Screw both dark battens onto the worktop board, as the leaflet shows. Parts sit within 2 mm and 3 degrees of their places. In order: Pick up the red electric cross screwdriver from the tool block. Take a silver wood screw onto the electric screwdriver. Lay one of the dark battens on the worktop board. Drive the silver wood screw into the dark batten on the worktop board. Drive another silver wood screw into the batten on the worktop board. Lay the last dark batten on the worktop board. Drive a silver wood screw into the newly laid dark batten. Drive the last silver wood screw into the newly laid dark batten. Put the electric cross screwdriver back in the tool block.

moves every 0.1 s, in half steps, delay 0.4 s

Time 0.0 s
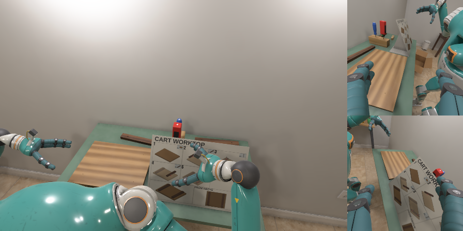C537 R521638371440556558546465581126t500425646i512574647m488574647e552662290 L392664402593536498504486401126t500575645i512426647m488426647e316687346

hold
R500492498e506516523 L500490500e498488499
R499476496502500501500e516530564 L500472500502500501500e495466495
R501460498e520526588 L500452500504500501500e494442491
R501452498502500500500e521506594 L502446500e497434488
R500454500e516492591 L500454498e501436485
R499464502e509490586 L500470498e505444480
R497482505496500499500e501496580 L499490502496500499500e506462482
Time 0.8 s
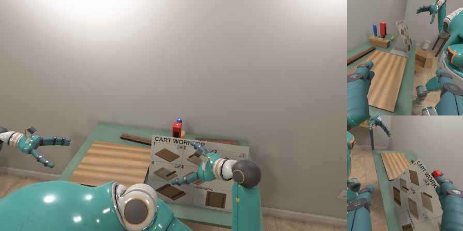C537 R521634370440554559547464581126t500425646i512574647m488574647e553666296 L392659402593537499504488401126t500575645i512426647m488426647e315684346

R498498507e496502561 L501508504e503486489
R499504504496500499500e499504529 L500514502
hold
hold
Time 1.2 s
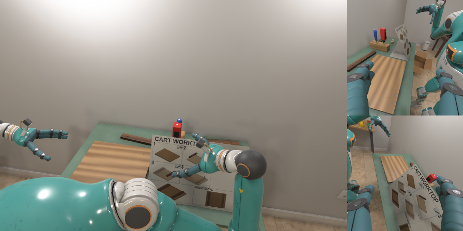C537 R521624370440555559546464581126t500425646i512574647m488574647e557665320 L392650401593536499504488401126t500575645i512426647m488426647e316668342

hold
E507504
E529516
E560532
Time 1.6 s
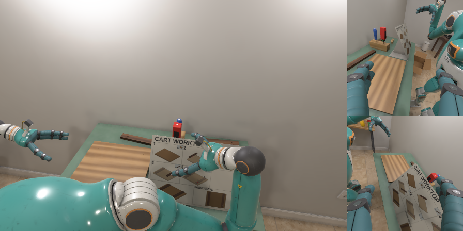C537 R521625371440556558546465582126t500425646i512574647m488574647e556666324 L392652402593536498503486401126t500575645i512426647m488426647e316668341

E584545
L500498500 E589548
E571539
hold
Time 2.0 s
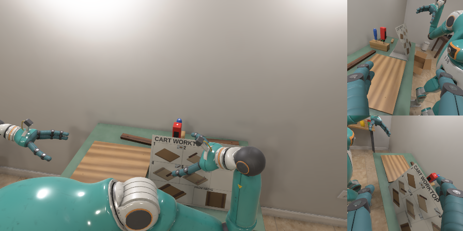C537 R521625371440556558546465582126t500425646i512574647m488574647e556666324 L392652402593536498504486401126t500575645i512426647m488426647e316668341

hold
hold
hold
hold
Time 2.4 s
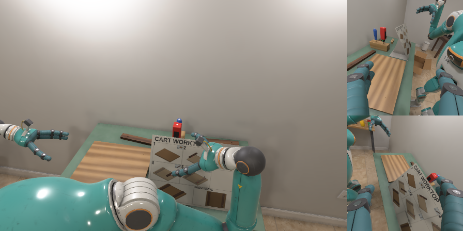C537 R521625371440556558546465582126t500425646i512574647m488574647e556666324 L392651402593536498504487401126t500575645i512426647m488426647e316668342

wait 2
B501499497
B506497486
B512493471
B518489456
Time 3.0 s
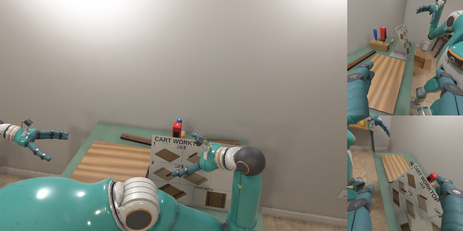C537 R521625371440556558546465582126t500425646i512574647m488574647e556666324 L392651402593536498504487401126t500575645i512426647m488426647e316668342

B523486444
B527484435
B528483431
B528483431
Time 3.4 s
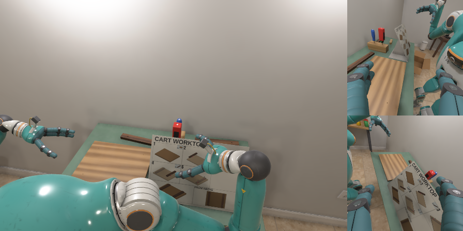C537 R526625369444556561551465579126t500425646i512574647m488574647e558666321 L398651407593536493498487401126t500575645i512426647m488426647e318668349

B526485437
B522487445
B517489457
B511493472
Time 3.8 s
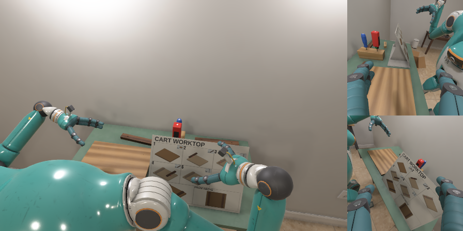C537 R541625362457556571566465567126t500425646i512574647m488574647e563666309 L424651425590536475478486403126t500575645i512426647m488426647e333668381

B505497488
hold
hold
hold
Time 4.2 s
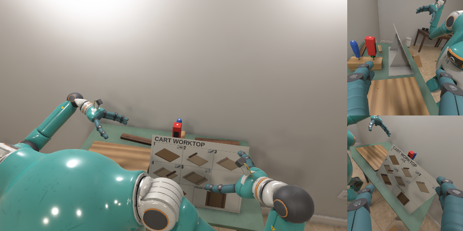C537 R553625354469556577576465556126t500425646i512574647m488574647e565666296 L447651434584536460463486408126t500575645i512426647m488426647e353668410

hold
hold
hold
hold
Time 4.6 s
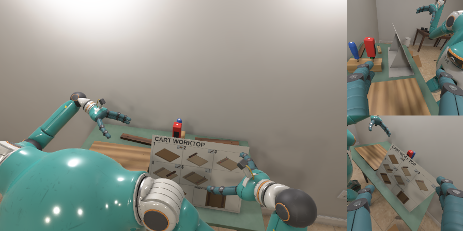C537 R553625353469556577576465555126t500425646i512574647m488574647e565666296 L447651434584536460463487408126t500575645i512426647m488426647e353668411

R498504521501504504500t500507500i500493500m500493500e494502489 L502508508502500502500t500492500i500508500m500508500
R498510548500508510500t500512500i500488500m500488500e488500474 L506516517505498505500t500488500i500512500m500512500
R495514573501514516500t500511500i500489500m500489500e484496465 L509524525508498507500t500489500i500511500m500511500
R495518589504518518500t500509499i500490499m500490499e491502486 L509530533510498508500t500491500i500511500m500511500
R496520601505520521500t500507500i500489500m500489500e499512515 L513536540512496510500t500493500i500511500m500511500
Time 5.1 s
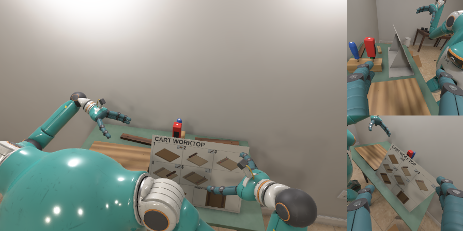C537 R553625353469556577576465555126t500425646i512574647m488574647e565666296 L447651434584536460463487408126t500575645i512426647m488426647e353668411

R495522608505520523500t500506500i500489500m500489500e505516532 L514546546513496513500t500494500i500511500m500511500
R493520608507520521500t500506500i500488500m500488500 L515544548515496513500t500494500i500511500m500511500
R491520606507522521500t500507500i500489500m500489500 L515546548515494513500t500494500i500511500m500511500
R488520605506522519500t500507500i500496500m500496500 L517546548515494513500t500493500i500511500m500511500
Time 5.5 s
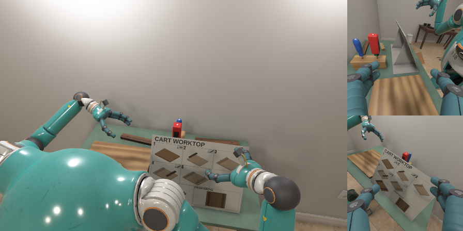C537 R552628370471552581585475546102t500439646i512558647m488558647e564666292 L449657441583543464465491407102t500561646i512442647m488442647e356666413

R484520606501522516500t500508500i500495500m500495500 L517544548513496513500t500492500i500511500m500511500
R479520607494522511500t500509500 L517546548513496513500t500491500i500505500m500505500
R472518605486522509500t500501500 L515546548515494513500t500491500i500505500m500505500
R463516594477520507500t500512499i500487499m500487499 L515546548515494513500t500491500i500504500m500504500
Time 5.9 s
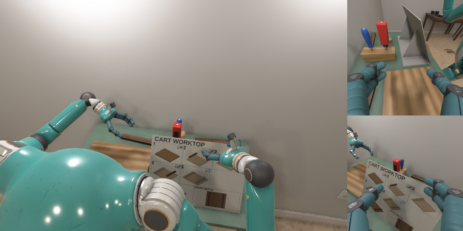C537 R551632391475545586593487534083t500446646i512546647m488546647e565668299 L452666450579553471468496405084t500554646i512453647m488453647e359665416

R460514580472518502500t500502500i500499500m500499500e553410609 L517544548513494513500t500491500
R461512564467516499500i500501500m500501500e541404610 L517544548513496513500t500493499i500508499m500508499
R464510551465514498500t500498500i500505500m500505500e526404609 L515546548514496515500t500498500i500501500m500501500
R465506545465512498500e508418609 L517544548516496515500t500499500
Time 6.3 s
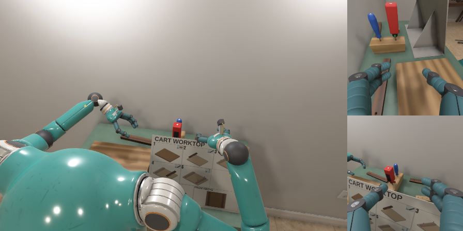C537 R546637414484547587598497519070t500455646i512542647m488542647e573662313 L455677461574564479471503404065t500544646i512462647m488462647e364662420

R465510545465512499500e490442615 L514548546513494513500
R465508545465510499500e474462616 L513544540512496510500
R463512545463508500500e464474614 L511550530508496510500
R461508545465508499500e461460603 L509540523508498507500
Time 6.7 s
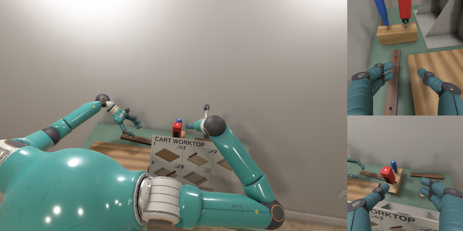C537 R537641429495569572600500506065t500457646i512540647m488540647e582638343 L459688473567574490473511404051t500536646i512468647m488468647e373660424

R463510545466510501500e460450589 L505538511505498503500
R463510545466510501500e456448579 L501530504
R463510545466510501500e451448574 L498520502
R463512547466510503500e448450569 L500512500
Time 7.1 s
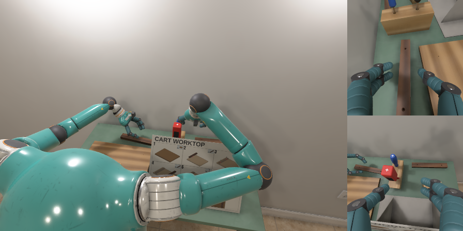C537 R529643439500586551600500499066t500458646i512541647m488541647e575629367 L462698481561580497475516405052t500536646i512466647m488466647e379659425

R465514547466510505500e443454566
R467514544466510505500e438462561 L500500500
R471520537470508504500e440472552
R481530525482506502500e462484531
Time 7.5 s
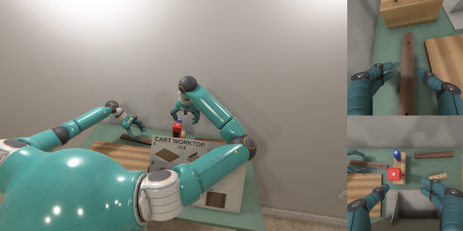C537 R521646448503597526600500491066t500458646i512541647m488541647e564618384 L462704482560580499475517405052t500535646i512466647m488466647e380661424

R492534512492502502500e488494509
R499522504e500498500
R500506500
hold
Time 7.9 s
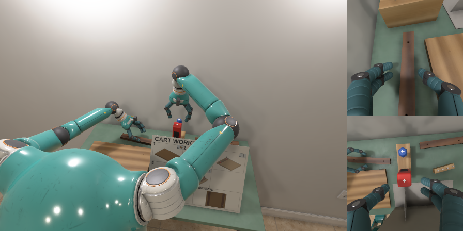C537 R514650456500600502599500484066t500458646i512541647m488541647e553612395 L462705482560580499475517405052t500535646i512466647m488466647e380661424

hold
R502520491
R506542480502498498500
R505566485
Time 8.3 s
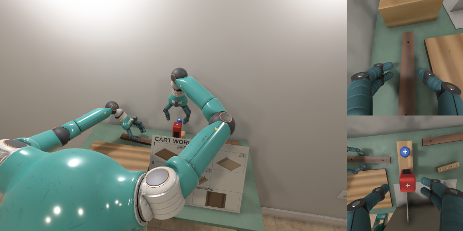C537 R514654457500600500599500484066t500458646i512541647m488541647e553611395 L462705482560580499475517405052t500535646i512466647m488466647e380661424

R503580493
R500588498
R500586500
R500570500
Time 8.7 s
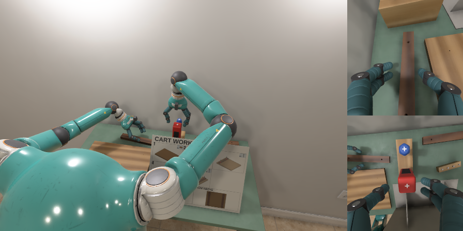C537 R514658455500600500599500484066t500458646i512541647m488541646e555614393 L462705482560580499475517405052t500535646i512466647m488466647e380661424

R500548500
R500524500
hold
hold
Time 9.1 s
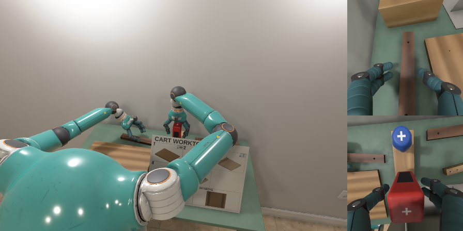C537 R515678454501600500599499484066t500458646i512541647m488541646e556624392 L462705482560580499475517405052t500535646i512466647m488466647e380661424

hold
R498496502
R497490505
hold
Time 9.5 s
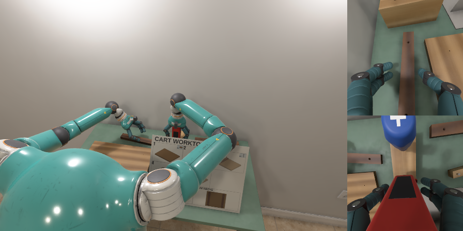C537 R515683454501600501599500484066t500458646i512541646m488541646e556626392 L462705482560580499475517405052t500535646i512466647m488466647e380661424

hold
R500500500
hold
Rt500504500i500496500m500496500
Rt500505500i500495500m500495500
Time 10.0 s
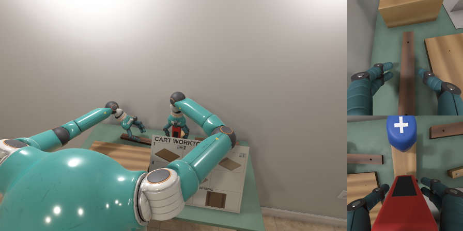C537 R514682455501600501599500484066t500458646i512541647m488541647e556625392 L462705482560580499475517405052t500535646i512466647m488466647e380661424

Rt500505500i500495500m500495500
Rt500505500i500495500m500495500
Rt500505500i500495500m500495500
Rt500505500i500495500m500495500
Rt500505500i500495500m500495500
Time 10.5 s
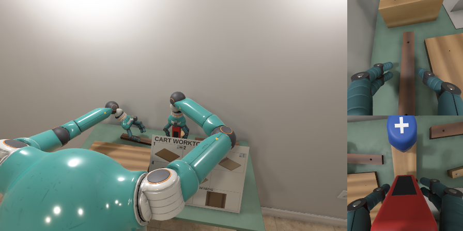C537 R514682455501600501599500484061t500460646i512538647m488538647e556625392 L462705482560580499475517405052t500535646i512466647m488466647e380661424

Rt500505500i500495500m500495500
Rt500505500i500495500m500495500
Rt500505500i500495500m500495500
Rt500506500i500499500m500499500
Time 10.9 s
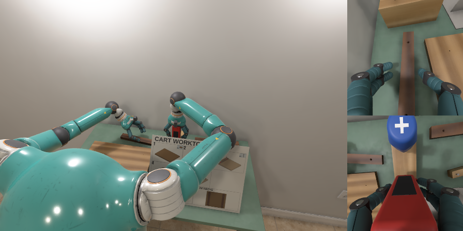C537 R514682455501600501599500484048t500467646i512532647m488532647e556625392 L462705482560580499475517405052t500535646i512466647m488466647e380661424

Rt500507498i500495499m500495499
Rt500521492i500484495m500484495
Rt500532485i500473491m500473491
Rt500534483i500471489m500471489
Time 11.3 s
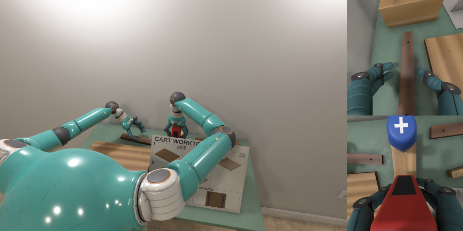C537 R514681455501600501599500484039t500472646i512528647m488528647e556625392 L462705482560580499475517405052t500535646i512466647m488466647e380661424

Ri500470489m500470489
hold
hold
Ri500471489
hold
R498498500
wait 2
R500476500
R500454500
R500436500
R500426500
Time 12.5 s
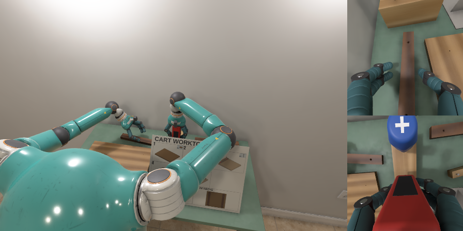C537 R514682455501600500599499484035t500475645i512527646m488527646e556625392 L462705482560580499475517405052t500535646i512466647m488466647e380661424

R504422499500502500500
R514430497500506500500
R539460489500516500500
R566488483500528500500
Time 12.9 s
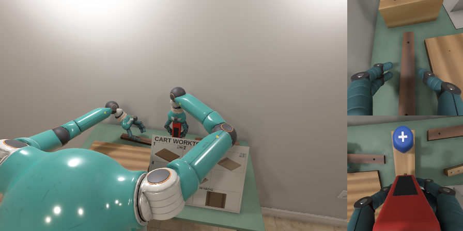C537 R514672455501600501599499484035t500475645i512527646m488527646e556619393 L462705482560580499475517405052t500535646i512466647m488466647e380661424

R582504480500534500500
R584506480500536500500
R584506480500536500500
R584506480502536500500
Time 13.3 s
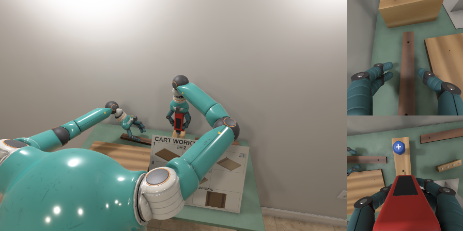C537 R518660454501600501598499479035t500475645i512527646m488527646e557615391 L462705482560580499475517405052t500535646i512466647m488466647e380661424

R584506480502536498500
R583508478500534498500
R578510481500532498500
R568516483502530498500
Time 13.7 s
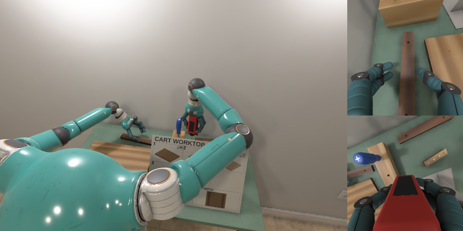C537 R538662449501600501587500451035t500475645i512527646m488527646e568615379 L462705482560580499475517405052t500535646i512466647m488466647e380661424

R544526488502520500500
R520532496500508500500
R504520499
hold
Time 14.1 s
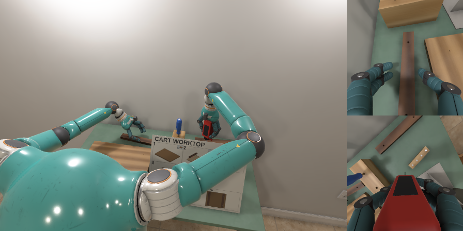C537 R556664445502600501572499430035t500475645i512527646m488527646e574615371 L462705482560580499475517405052t500535646i512466647m488466647e380661424

hold
hold
R502500500
R506506499
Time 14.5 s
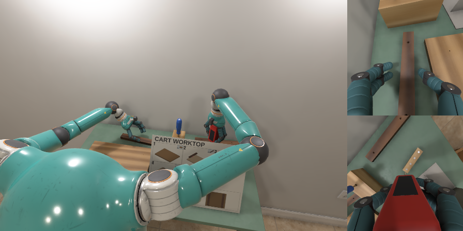C537 R560670444502600501567499426035t500475645i512527646m488527646e574617370 L462705482560580499475517405052t500535646i512466647m488466647e380661424

R510514498
R512516497
R512516497500500498500
R506514499
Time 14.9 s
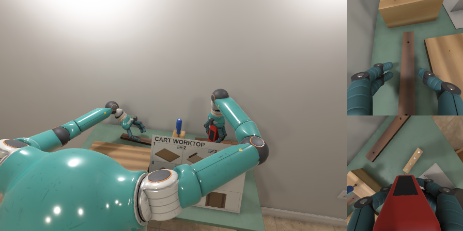C537 R560670444502600501567499426035t500475645i512527646m488527646e574617370 L462705482560580499475517405052t500535646i512466647m488466647e380661424

R500512500
R500510500
R500512500
R502510500500500500500
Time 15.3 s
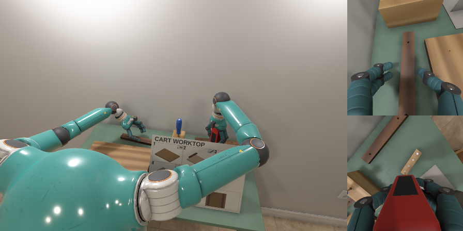C537 R563674443503600501567498426035t500475645i512527646m488527646e575618369 L462705482560580499475517405052t500535646i512466647m488466647e380661424

hold
R502508500
hold
hold
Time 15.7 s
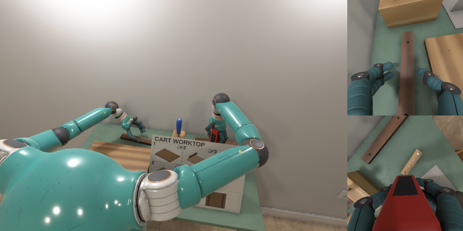C537 R562674443503600501567499426035t500475645i512527646m488527646e575618369 L462705482560580499475517405052t500535646i512466647m488466647e380661424

hold
hold
hold
hold
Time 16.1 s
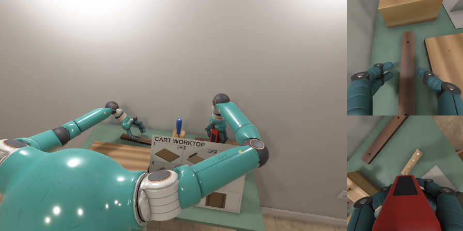C537 R563675443503600501567499426035t500475645i512527646m488527646e575619369 L462705482560580499475517405052t500535646i512466647m488466647e380661424

hold
hold
hold
hold
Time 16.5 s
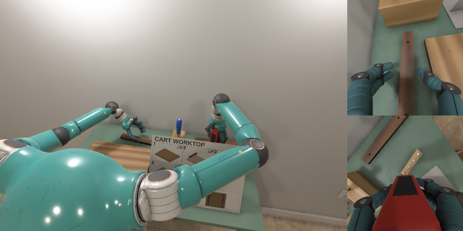C537 R563675443503600501567499426035t500475645i512527646m488527646e575619369 L462705482560580499475517405052t500535646i512466647m488466647e380661424

hold
hold
hold
hold
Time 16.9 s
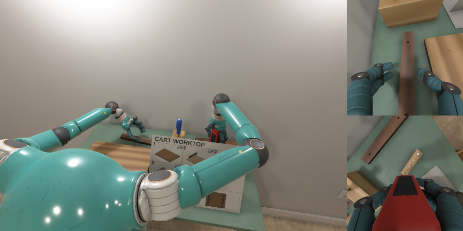C537 R563675443503600501567499426035t500475645i512527646m488527646e575619369 L462705482560580499475517405052t500535646i512466647m488466647e380661424

hold
hold
hold
hold
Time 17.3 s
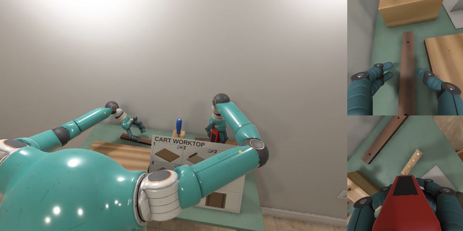C537 R563675443503600501567499426035t500475645i512527646m488527646e575619369 L462705482560580499475517405052t500535646i512466647m488466647e380661424

hold
L502502500500500502500
L504506499
L504508499
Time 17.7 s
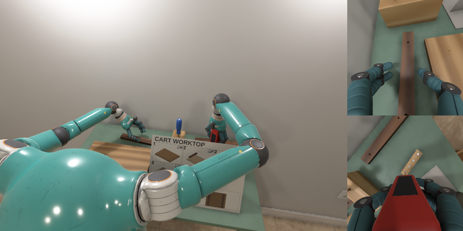C537 R563675443503600501567499426035t500475645i512527646m488527646e575619369 L462705482560580499475517405052t500535646i512466647m488466647e380661424

L504510499500500502500
L504512499
L504510499
L502510500
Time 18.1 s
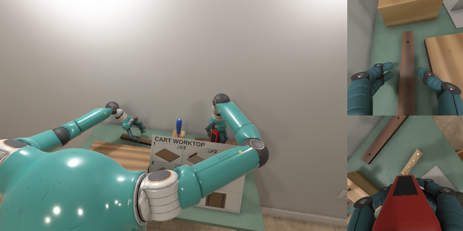C537 R563675443503600501567499426035t500475645i512527646m488527646e575619369 L462705482560580499475517405052t500535646i512466647m488466647e380661424

Rt500533485 L502510500
L500512500500500502500
L500512500
L500510500
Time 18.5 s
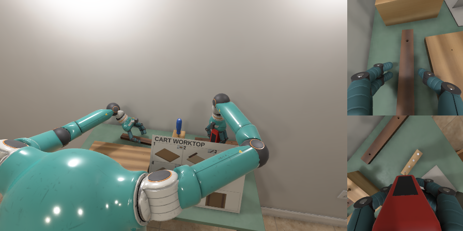C537 R563675443503600501567499426035t500475645i512527646m488527646e575619369 L463708481559581499475517405052t500535646i512466647m488466647e381662424

L500510500
L500512502
L500512502
L502510500
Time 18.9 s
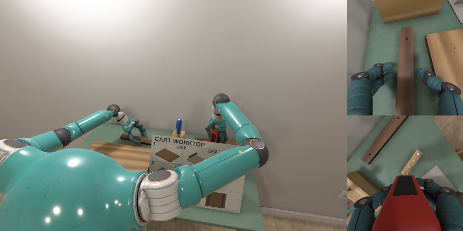C537 R563675443503600501567499426035t500475645i512527646m488527646e575619369 L463710481558581499475517405052t500535646i512466647m488466647e382662424

L502510500
R500500502500500500500 L500500500
hold
hold
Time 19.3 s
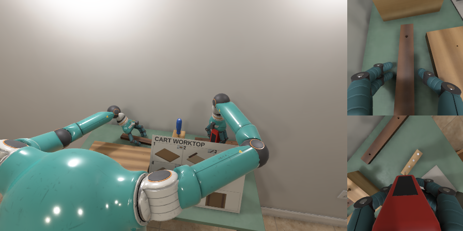C537 R563675443503600501567499426035t500475645i512527646m488527646e575619369 L463712481558581499475517405052t500535646i512466647m488466647e382663423

hold
hold
hold
Lt500495500i500505500m500505500
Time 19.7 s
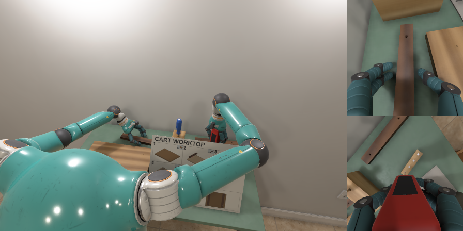C537 R563675444503600501567499426035t500475645i512527646m488527646e575619369 L463712481558581499475517405052t500535646i512466647m488466647e382663423

hold
R500500500 Lt500494500i500506500m500506500
Lt500494500i500506500m500506500
Lt500494500i500506500m500506500
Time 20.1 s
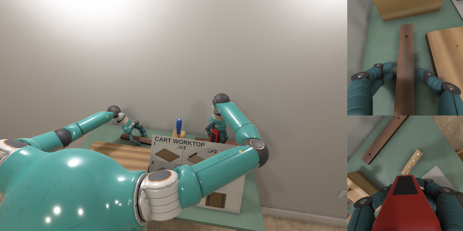C537 R563675444503600501567499426035t500475645i512527646m488527646e575619369 L463712481558581499475517405052t500535646i512466647m488466647e382663423

Lt500494500i500506500m500506500
Lt500494500i500506500m500506500
Lt500499500i500506500m500501500
Lt500500499i500506499
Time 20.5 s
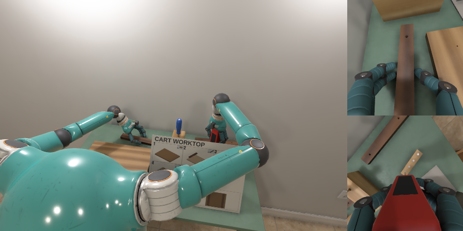C537 R563675444503600501567499426035t500475645i512527646m488527646e575619369 L463712481558581499475517405038t500528646i512473647m488473647e382663423

Li500506500m500501499
Lt500494498i500502499m500505498
Lt500487497i500505498m500508498
Lt500482495i500510496m500512497
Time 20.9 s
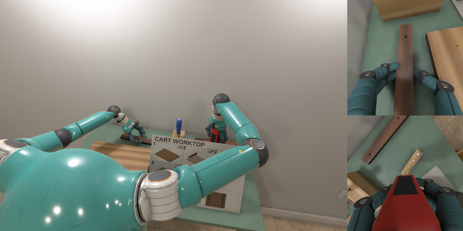C537 R563675444503600501567499426035t500475645i512527646m488527646e575619369 L463712481558581499475517405031t500526646i512481647m488475648e382663423

Lt500482494i500512495m500513496
Li500513495m500514496
hold
Li500514495
